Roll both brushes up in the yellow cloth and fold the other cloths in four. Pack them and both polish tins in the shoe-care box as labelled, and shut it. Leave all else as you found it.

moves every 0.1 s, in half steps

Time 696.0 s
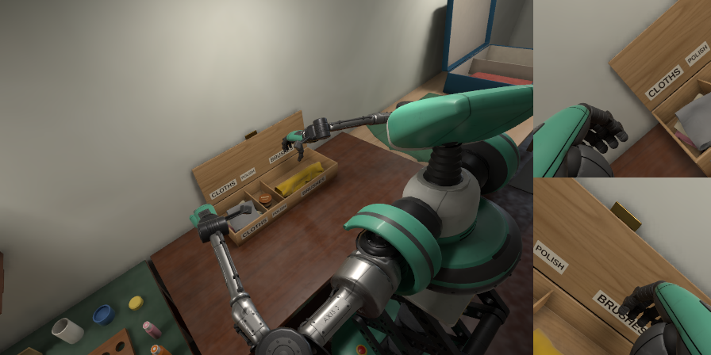C541 R502675482484597518435476572061t515509624i521584625m504588625r487585622l473586609e610642472 L430667391485595527547531417049t515486624i521421625m504421625r487421621l472418609e486634283

R479458485512498511500t500505500i500495500m500495500r500495500l500496500
R476460486512498511500m500495500r500496500l500497500
R474460486512500511500t500504500i500495500m500495500r500495500l500495500
R472460489513500513500t500504500m500495500r500496500
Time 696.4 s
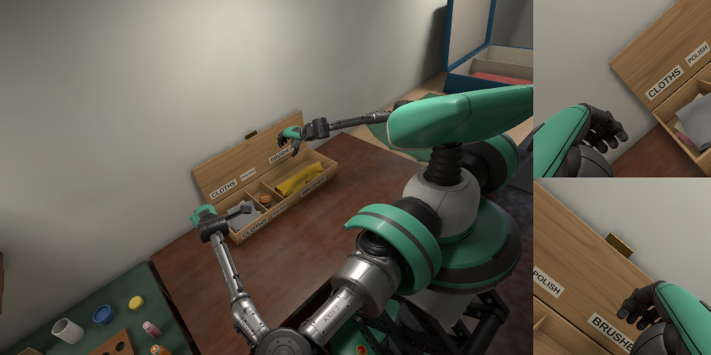C541 R497666480477594526437465569051t515514624i521579625m504581625r487580622l473581609e607640471 L430667391485595527547531417049t515486624i521421625m504421625r487421621l472418609e486634283

R469458491513500513500t500504500i500495500m500495500r500495500l500495500e479484495
R467458492513498513500t500504500i500496500m500495500r500496500l500496500
R464458494514498511500t500504500i500495500m500495500r500495500l500494500
R462460495514498511500t500504500i500496500m500495500r500495500
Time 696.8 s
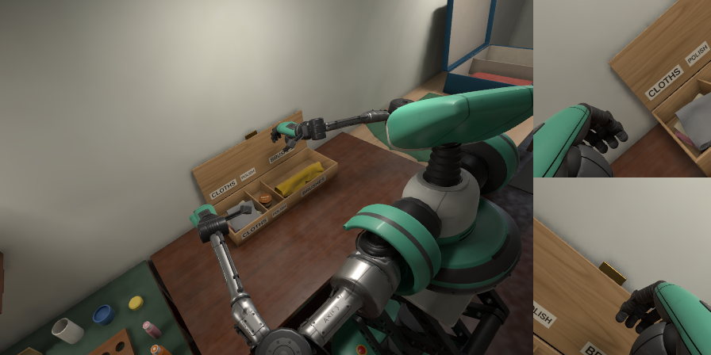C541 R490658478468588534440453565041t515519624i521574625m504575625r487574622l473576609e602637470 L430667391485595527547531417049t515486624i521421625m504421625r487421621l472418609e486634283

R462462497513500513500t500504500i500496500m500495500r500495500l500495500
R463466500511500513500t500504500i500496500m500495500r500496500
R465472502512500511500t500504500i500496500m500495500r500496500l500496500
R468478505510500509500t500504500i500496500m500496500
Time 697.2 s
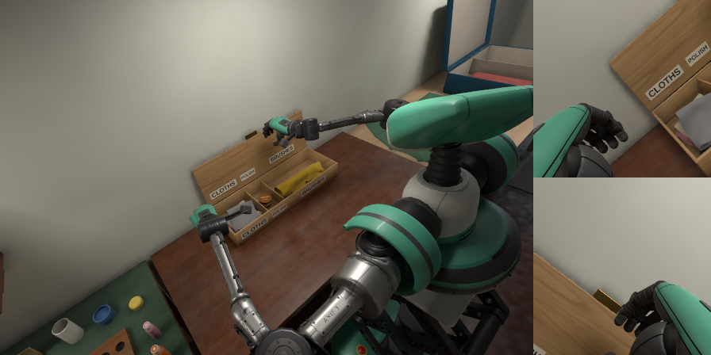C541 R483651479462583541443444561032t515523624i521569625m504570625r487569622l473571609e596636468 L430667391485595527547531417049t515486624i521421625m504421625r487421621l472418609e486634283

R472484506510500509500t500504500i500497500m500496500r500497500l500497500
R473490508508500508500t500502500i501500500m501500500
R475494511508500508500t500504499i500498500m500499500r500498500l500498500
R475496513506500508500t500502500i500498500m500498500e484498490
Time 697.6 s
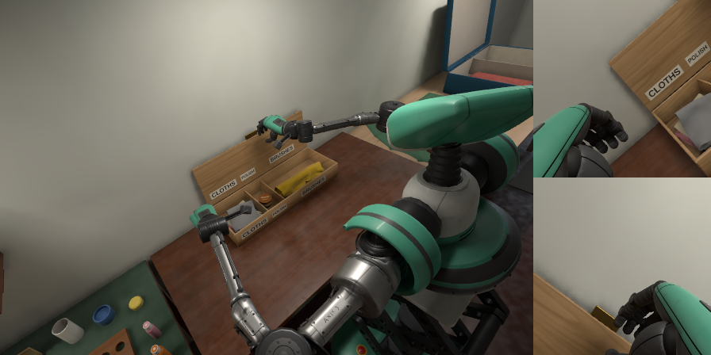C541 R476648480457577547447437556024t515527624i521566625m504566625r487566622l473568609e592636466 L430667391485595527547531417049t515486624i521421625m504421625r487421621l472418609e486634283

R474496517506502508500t500502500i500499500m500499500r500498500l500498500e482496490
R474494517507502506500t500506499i500497499m500498499
R476500517505502505500t500503500i500498500m500498500r500498500l500498500
R476494515505502505500i500499500m500499500
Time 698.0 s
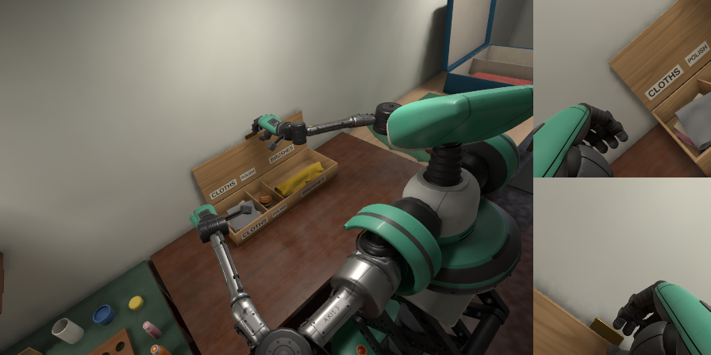C541 R470647484454573550451432554017t515532624i521563625m504564625r487564622l473566609e589636464 L430667391485595527547531417049t515486624i521421625m504421625r487421621l472418609e486634283

R480498514503502503500t500499501m500499501
R483496512503502503500t500501500
R487498511503502503500t500506498i500497499m500498499
Rt500501499i500501500m500499499
